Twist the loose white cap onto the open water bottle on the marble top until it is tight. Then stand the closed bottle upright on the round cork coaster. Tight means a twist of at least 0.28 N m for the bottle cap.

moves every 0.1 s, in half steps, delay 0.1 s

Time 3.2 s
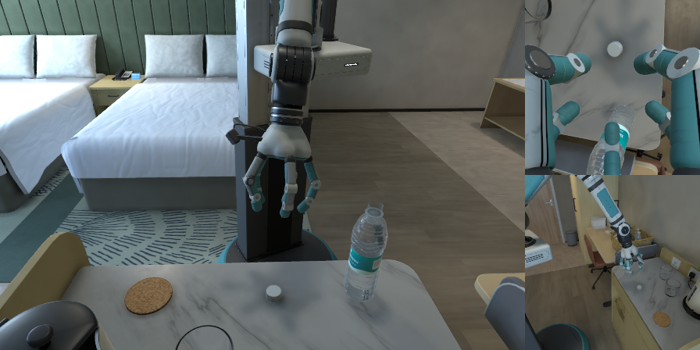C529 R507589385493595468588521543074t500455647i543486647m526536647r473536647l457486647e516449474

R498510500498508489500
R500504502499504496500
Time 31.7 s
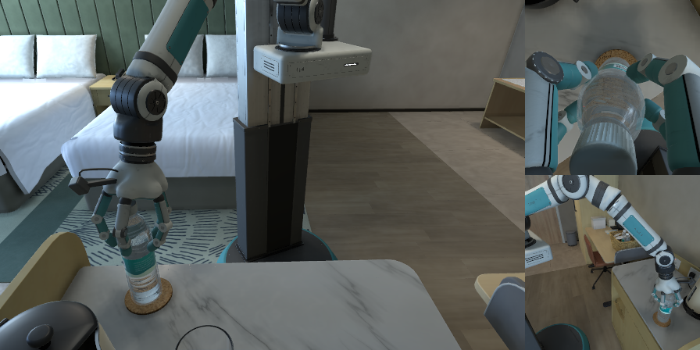C529 R441598370488596475502525597058t500464647i533490646m522529646r478531646l466490646e486476463

hold
hold
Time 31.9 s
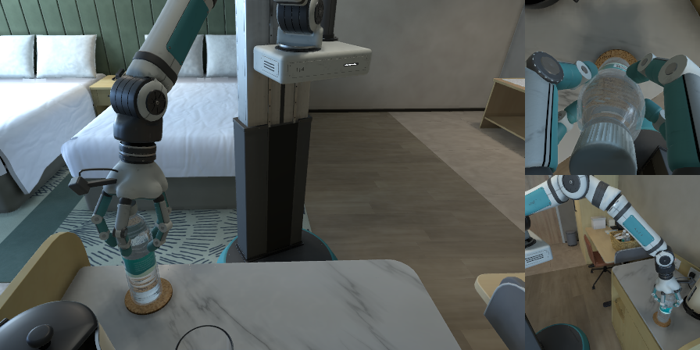C529 R441598370488596475502525597058t500464647i533490646m522529646r478531646l466490646e486476463

hold
hold
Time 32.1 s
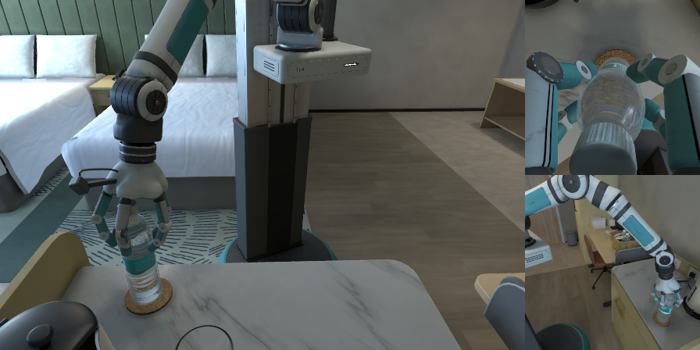C529 R441598371488596475502525597058t500464647i533490646m522529646r478531646l466490646e486476463

hold
hold
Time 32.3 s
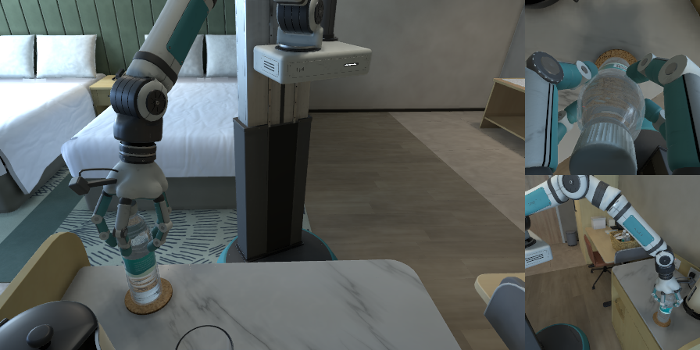C529 R441598371488596475502525597058t500464647i533490646m522529646r478531646l466490646e486476463

hold
hold
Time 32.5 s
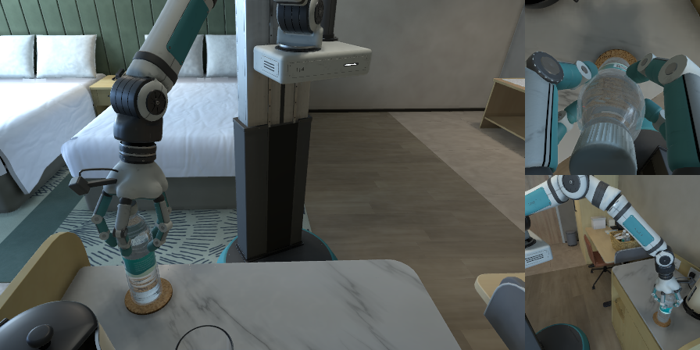C529 R441598371488596475502525597058t500464647i533490646m522529646r478531646l466490646e486476463

hold
hold
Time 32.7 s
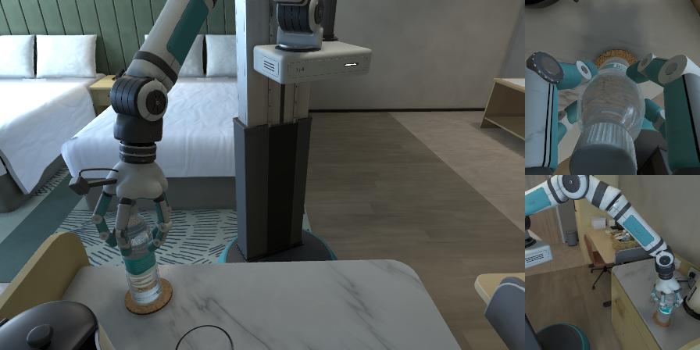C529 R441598371488596475502525597058t500464647i533490646m522529646r478531646l466490646e486476463

hold
R501496506
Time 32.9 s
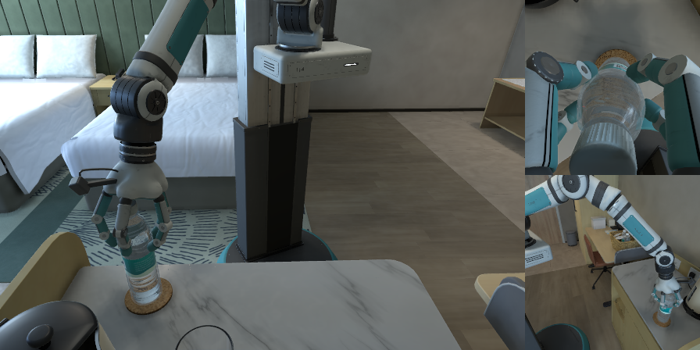C529 R441598371488596475502525597058t500464647i533490646m522529646r478531646l466490646e486476463

hold
hold
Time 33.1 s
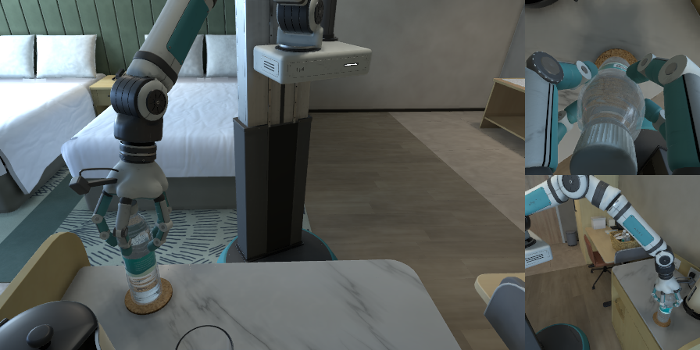C529 R441598371488596475502525597058t500464647i533490646m522529646r478531646l466490646e486476464

hold
R503496507
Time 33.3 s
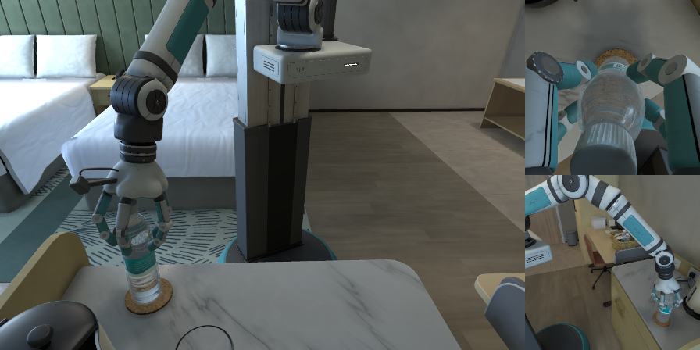C529 R441598371488596475502525597058t500464647i533490646m522529646r478531646l466490646e486476464

hold
hold
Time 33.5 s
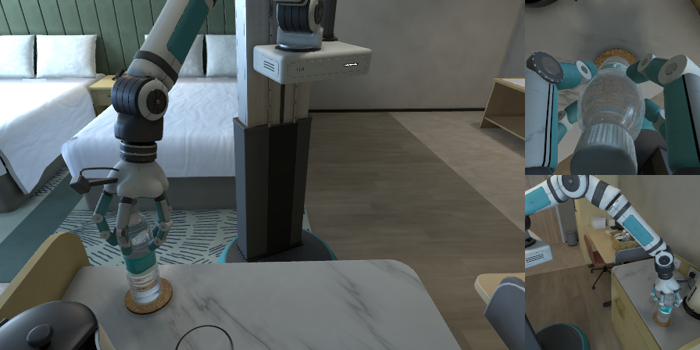C529 R442598371488596475502525597058t500464647i533490646m522529646r478531646l466490646e486475464

hold
hold
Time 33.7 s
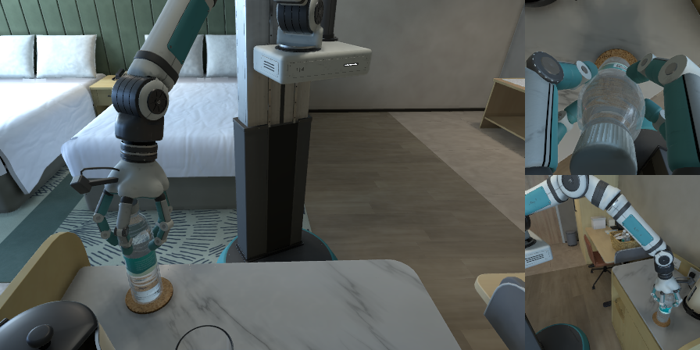C529 R442598371488596475502525597058t500464647i533490646m522529646r478531646l466490646e486475464

R499500504t500509497i488503496m492490496r508488496l512503496
Rt500498499i501499499m499500499r501498499l500499499
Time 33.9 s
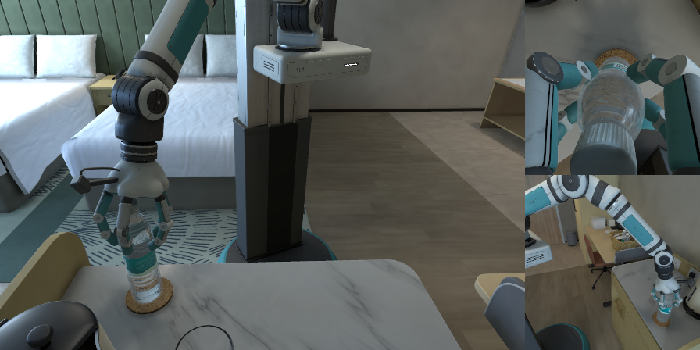C529 R442598371488596475502525597058t500464647i533490646m522529646r478531646l466490646e486475464

Rt500486500i515495501m508512501r492510501l486495501
R501498504t500482500i519494500m511516500r489514500l482494500
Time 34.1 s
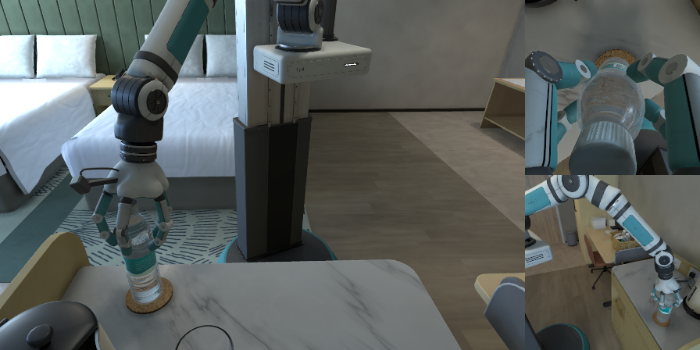C529 R441598371488596475502525597063t500459646i536488646m523531646r477532646l463488646e486475464

Rt500484500i518494500m511516500r489515500l482494500
Rt500492500i510497500m506508500r494508500l490497500
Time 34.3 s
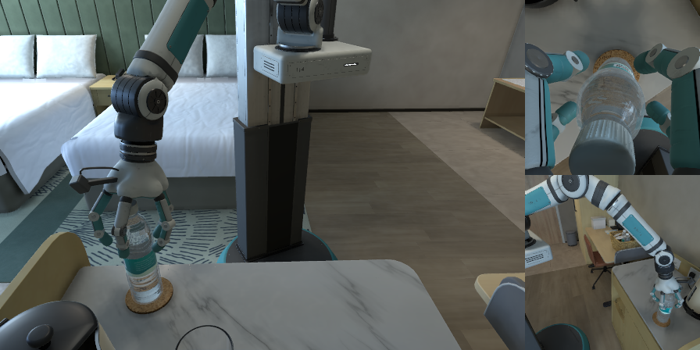C529 R441598371488596475502525597089t500447647i549484646m531542647r469542647l451484647e486475464

Ri504499500m502503500r498503500l496499500
hold
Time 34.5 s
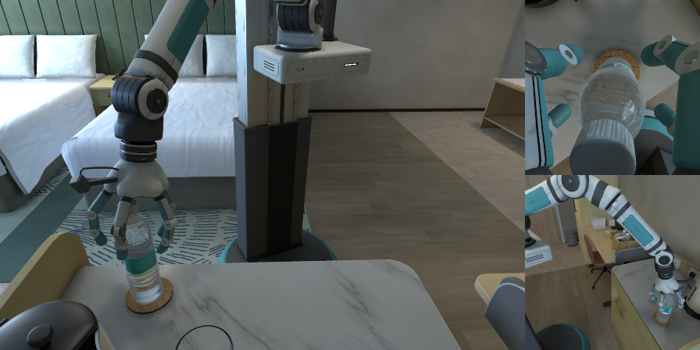C529 R442598371488596475502525597096t500444647i553483646m533545647r467545647l447483647e486475464

hold
hold
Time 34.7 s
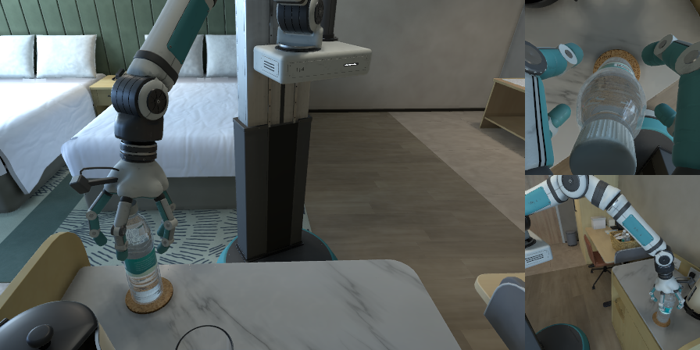C529 R442598371488596475502525597096t500444647i553483646m533545647r467545647l447483647e486475464

R501496504
R500490502
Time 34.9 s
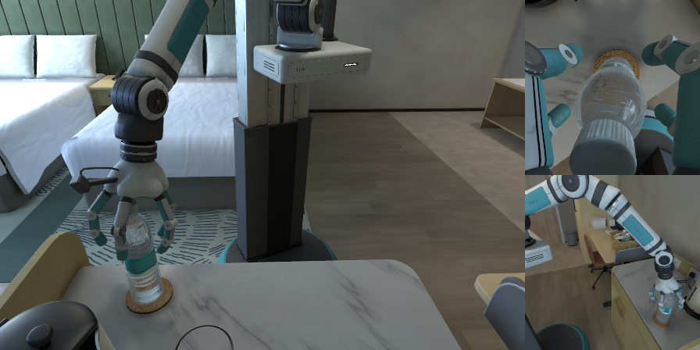C529 R442598371488596475502525597096t500444647i553483646m533545647r467545647l447483647e486475464

R500476500
R502460502
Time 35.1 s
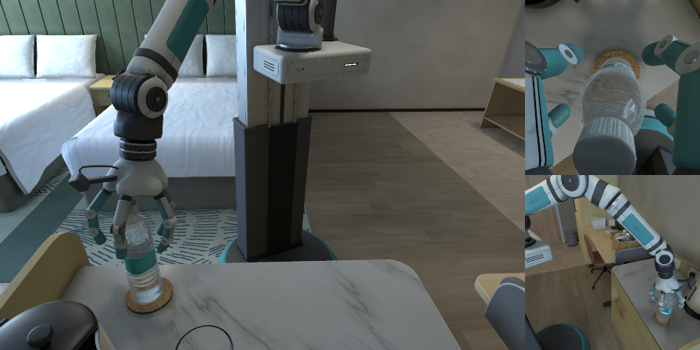C529 R441596371488596475502525597096t500444647i553483646m533545647r467545647l447483647e486474464

R501436504
R501412504
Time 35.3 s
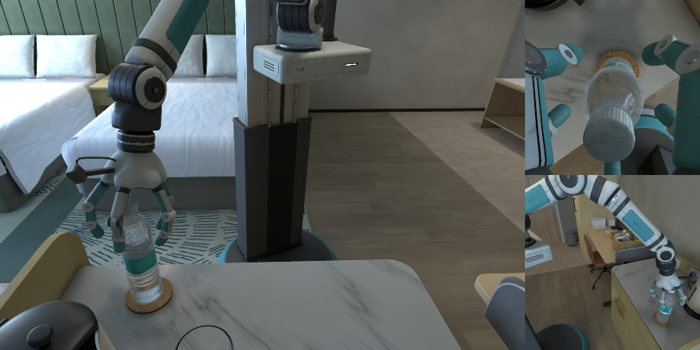C529 R442589370488596475502525597096t500444647i553483646m533545647r467545647l447483647e487470466

R501400506
R501396506
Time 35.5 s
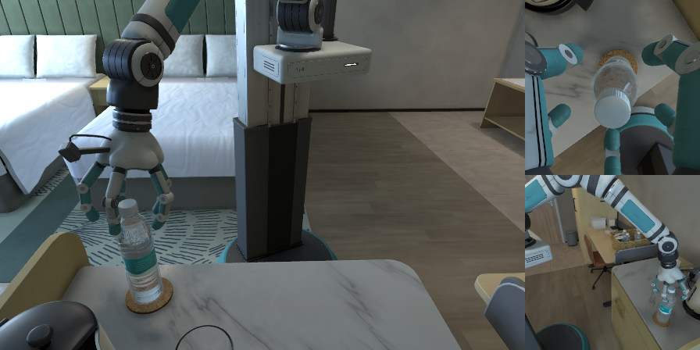C529 R442579371487596475501526597096t500444647i553483646m533545647r467545647l447483647e489465469

R502404511
R509420520500500500500
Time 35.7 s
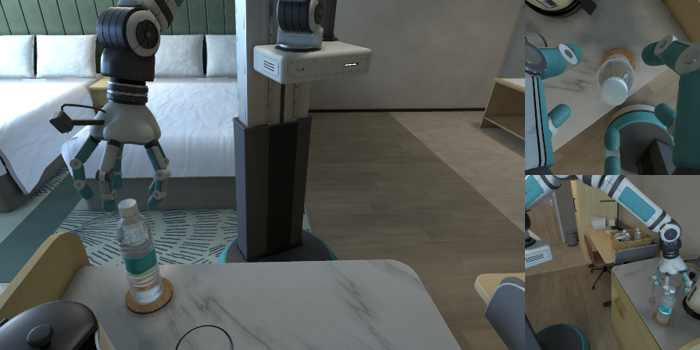C529 R442568371487596475502526597096t500444647i553483646m533545647r467545647l447483647e490459472

R514442529
R514460529
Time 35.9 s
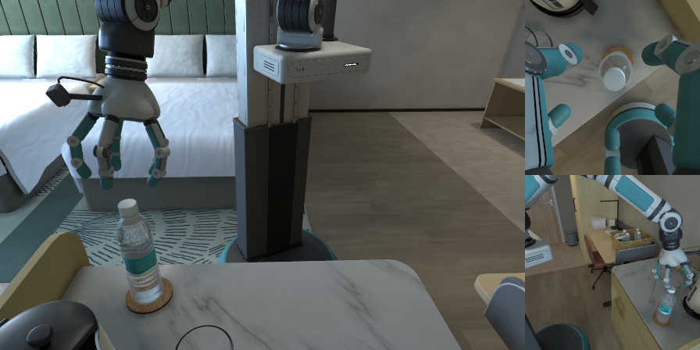C529 R443561374487596475502526597096t500444647i553483646m533545647r467545647l447483647e492454476

R511478522
hold
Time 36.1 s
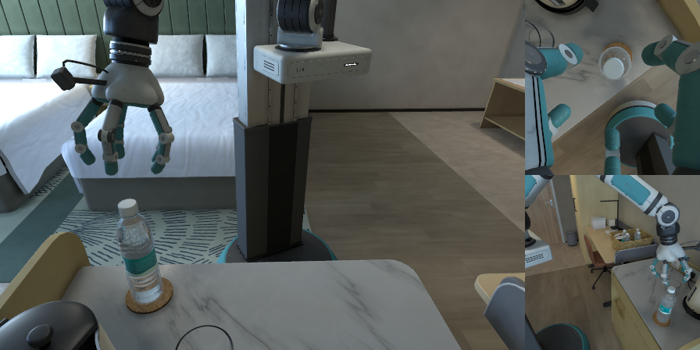C529 R444559376487596475502526597096t500444647i553483646m533545647r467545647l447483647e493452478

R501500506
hold
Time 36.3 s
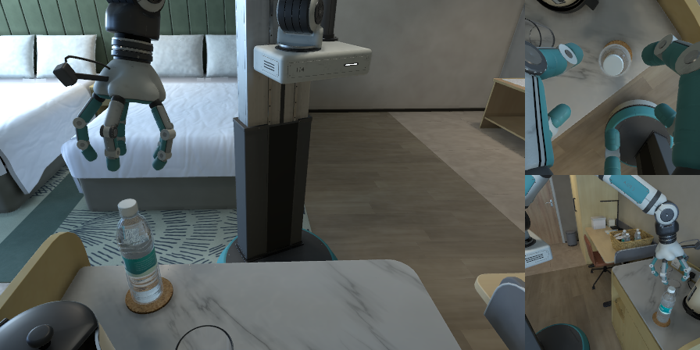C529 R444559376487596475502526597096t500444647i553483646m533545647r467545647l447483647e493452478

hold
hold
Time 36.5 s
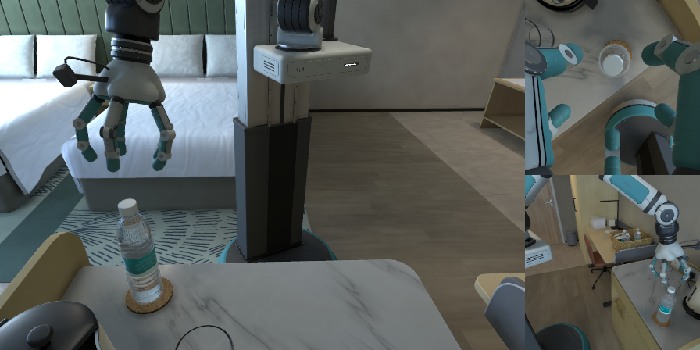C529 R444559376487596475502525597096t500444647i553483646m533545647r467545647l447483647e493452478

hold
R505500507
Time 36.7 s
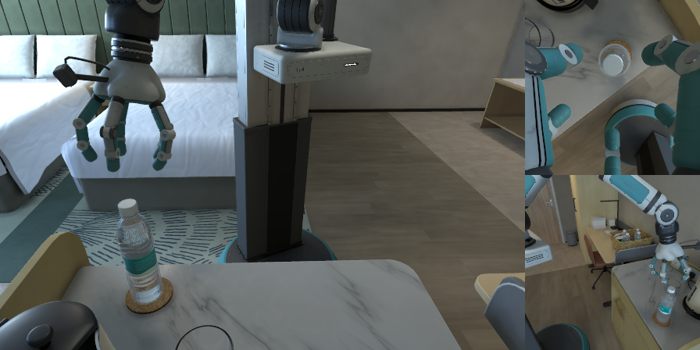C529 R444559376487596475502525597096t500444647i553483646m533545647r467545647l447483647e493452478

hold
hold
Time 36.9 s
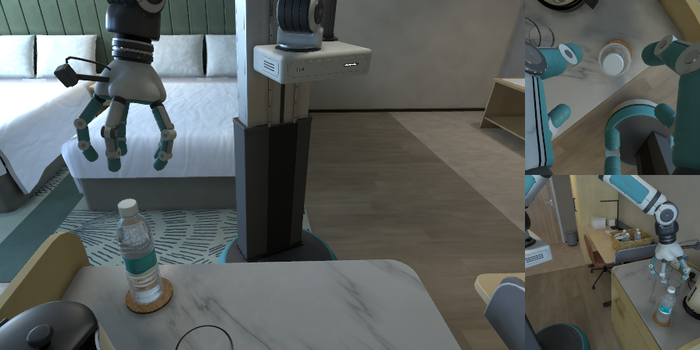C529 R445559376487596475502525597096t500444647i553483646m533545647r467545647l447483647e493451478

hold
hold
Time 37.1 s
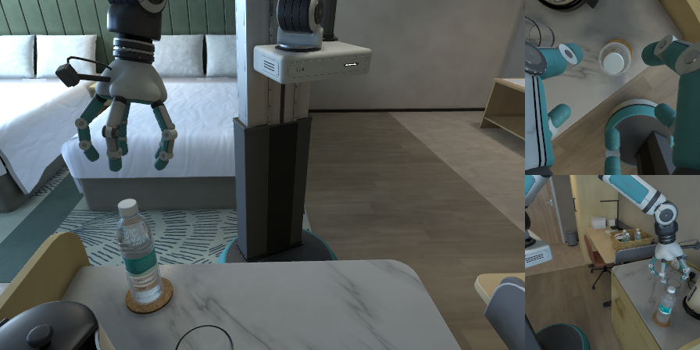C529 R445559376487596475502525597096t500444647i553483646m533545647r467545647l447483647e493451478

hold
hold
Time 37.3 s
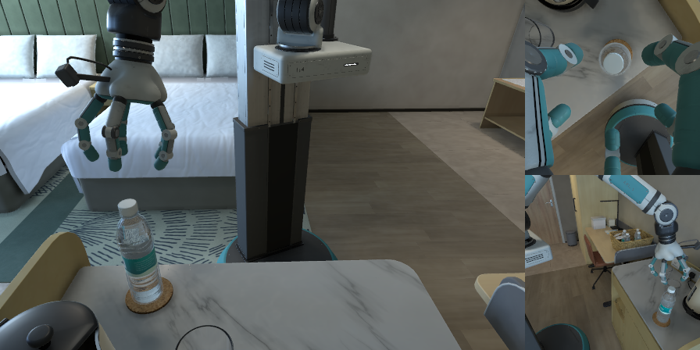C529 R445559376487596475502525597096t500444647i553483646m533545647r467545647l447483647e493451478

hold
hold
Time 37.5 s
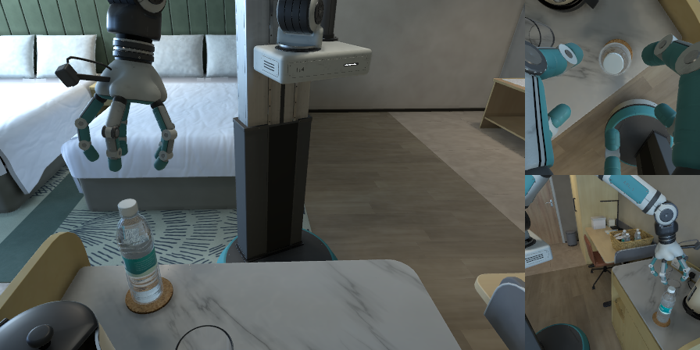C529 R445559376487596475502525597096t500444647i553483646m533545647r467545647l447483647e493451478

hold
hold
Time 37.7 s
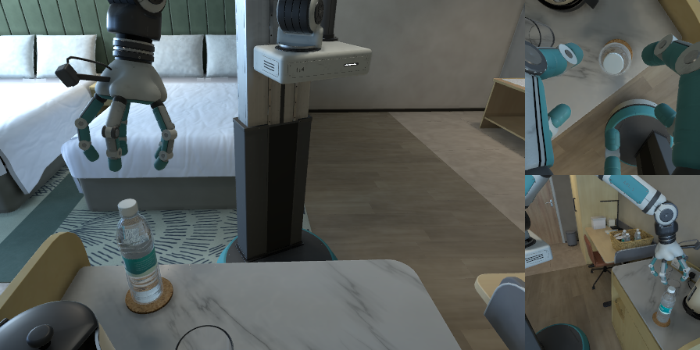C529 R445559376487596475502525597096t500444647i553483646m533545647r467545647l447483647e493451478

hold
hold
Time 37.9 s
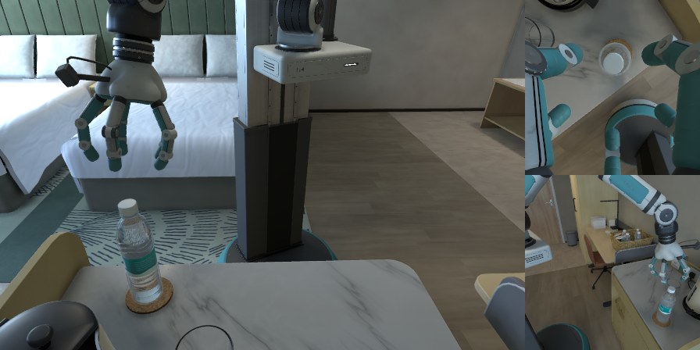C529 R445559376487596475502525597096t500444647i553483646m533545647r467545647l447483647e493451478

hold
hold
